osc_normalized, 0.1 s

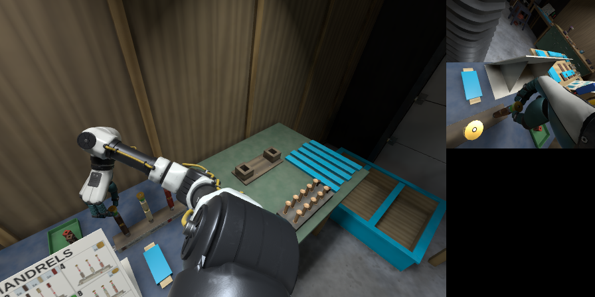R 426 -374 1006, 0 0 -100, 0 100 0, 18, tips 15 28 124, 24 61 125, 6 61 125, -10 40 65, -21 39 59. Base. Head -79 40. Camera 8 -89 1559, 15 -75 -64, -98 -20 0

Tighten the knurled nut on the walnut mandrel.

[0.008, -0.001, -0.002, -0.001, 0.001, -0.292, 0.94, 0.000, 0.000, 0.000, -0.002, -0.010, -0.003, 0.000, 0.000, 0.000, 0.000, 0.000, 0.000, 0.004, 0.000, -0.007, 0.000, 0.000, 0.000, 0.000, 0.000]
